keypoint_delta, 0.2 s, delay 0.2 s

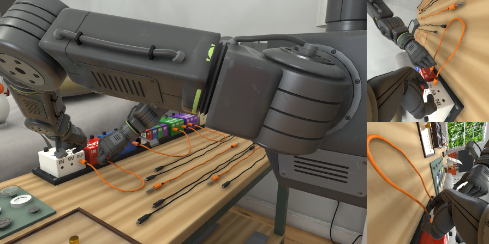R -246 333 799, -47 80 36, -61 0 -79, 0, tips 14 31 90, 16 46 92, 5 37 57, -8 35 50, -18 34 46. L -325 276 722, -51 77 39, -61 0 -79, 7, tips 15 -25 90, 15 -53 92, 5 -36 62, -8 -33 56, -18 -33 50. Base. Camera 1135, 0 25 97, 100 1 0

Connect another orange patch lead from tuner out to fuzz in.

R491499506502502500502502500t500504498i500497499m500500499r500500500l500500500 L500500500503500504497500497t500500500i500500500m500500500r500500500l500500500 B500500500
